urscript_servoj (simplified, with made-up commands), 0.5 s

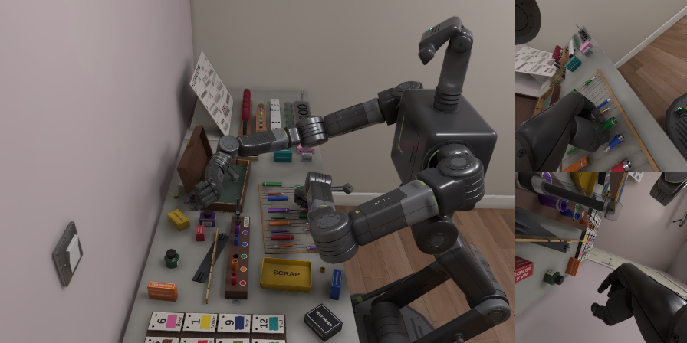R joints 65 6 -50 42 112 -47 -147, 696 55 167, 80 48 -37, -50 86 3, 11, tips 15 28 124, 15 65 125, 7 43 74, -10 40 66, -21 40 59. L joints 72 19 -101 108 58 -44 10, 322 -88 26, 5 1 -100, -7 100 1, 6, tips 15 -32 124, 16 -62 125, 6 -44 74, -10 -40 66, -21 -39 60. Torso joints 312. Base. Camera 493 1087 980, 0 -83 -56, -100 -2 2
right: servoj([1.1362, 0.1077, -0.8775, 0.7311, 1.9579, -0.8178, -2.5733])
right: rq_move(226)
right: set_thumb([0.015, 0.028, 0.124])
right: set_index([0.015, 0.065, 0.125])
right: set_middle([0.007, 0.043, 0.074])
right: set_ring([-0.010, 0.040, 0.066])
right: set_little([-0.021, 0.040, 0.059])
left: servoj([1.2630, 0.3356, -1.7651, 1.8894, 1.0048, -0.7667, 0.1809])
left: rq_move(238)
left: set_thumb([0.015, -0.032, 0.124])
left: set_index([0.016, -0.062, 0.125])
left: set_middle([0.006, -0.044, 0.074])
left: set_ring([-0.010, -0.040, 0.066])
left: set_little([-0.021, -0.039, 0.060])
set_torso([0.312])
set_base([0.000, 0.000, 0.0000])

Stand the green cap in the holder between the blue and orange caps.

right: servoj([1.1369, 0.1084, -0.8779, 0.7325, 1.9575, -0.8174, -2.5725])
right: rq_move(224)
right: set_thumb([0.015, 0.029, 0.124])
right: set_middle([0.007, 0.044, 0.074])
left: servoj([1.2531, 0.3337, -1.7702, 1.8796, 0.9957, -0.7593, 0.1779])
left: rq_move(246)
left: set_thumb([0.015, -0.036, 0.124])
left: set_index([0.016, -0.059, 0.125])
left: set_little([-0.021, -0.039, 0.059])
